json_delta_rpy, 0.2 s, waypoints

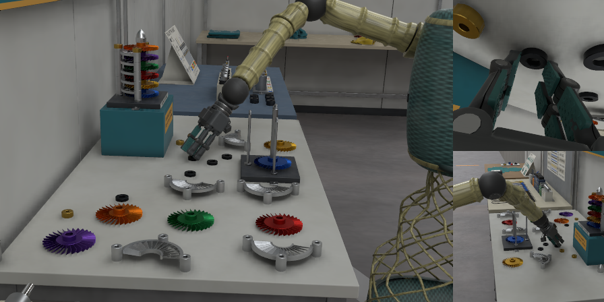R 836 319 33, 46 45 -77, -70 71 0, 31. Base. Camera 263 1955 579, 26 -92 -30, -96 -28 3

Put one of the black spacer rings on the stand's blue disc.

{"arm": {"position": {"x": 0.2, "y": 0.0, "z": 12.7}, "rotation": {"roll": -0.1, "pitch": -0.1, "yaw": 0.0}, "grip": 0.19}}
